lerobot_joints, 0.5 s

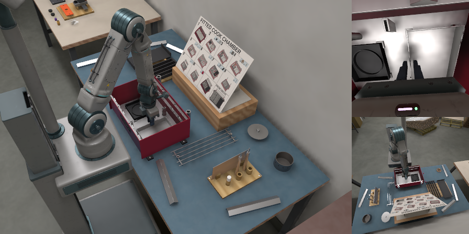R joints -21 35 1 140 -16 5 33, 355 117 52, 1 -1 -100, 7 -100 1, 15. Torso joints 542. Base. Camera -10 -899 1252, 30 61 -74, 89 -45 0
{"j1.pos": -20.7, "j2.pos": 35.2, "j3.pos": 1.4, "j4.pos": 140.1, "j5.pos": -15.8, "j6.pos": 4.7, "j7.pos": 33.3, "grip.pos": 14, "t1.pos": 541.8, "forward.pos": 0.0, "left.pos": 0.0, "turn_left.pos": 0.0}

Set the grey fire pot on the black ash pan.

{"j1.pos": -6.3, "j2.pos": 19.6, "j3.pos": 9.8, "j4.pos": 136.6, "j5.pos": -11.9, "j6.pos": 21.8, "j7.pos": 26.2, "grip.pos": 66, "t1.pos": 541.6, "forward.pos": 0.0, "left.pos": 0.0, "turn_left.pos": 0.0}
